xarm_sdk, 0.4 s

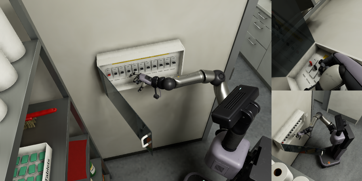R 618 -25 1322, 70 30 -65, 67 3 74, 33, tips 13 -11 103, 17 35 53, 5 34 54, -10 85 102. Camera 104 577 2166, 43 -51 -75, -82 -56 -8
arm.set_servo_cartesian([618.5, -24.7, 1322.3, 131.3, -10.4, 103.8])
arm.set_gripper_position(345)
arm.move_thumb(12.8, -10.5, 103.2)
arm.move_index(17.2, 35.4, 53.4)
arm.move_middle(4.6, 34.1, 53.6)
arm.move_ring(-10.2, 84.9, 102.1)

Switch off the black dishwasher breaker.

arm.set_servo_cartesian([620.9, -28.2, 1324.8, 131.3, -10.5, 103.5])
arm.move_thumb(12.5, -10.3, 103.3)
arm.move_index(17.1, 34.9, 53.8)
arm.move_middle(4.6, 34.2, 53.6)
arm.move_ring(-9.9, 84.3, 102.4)
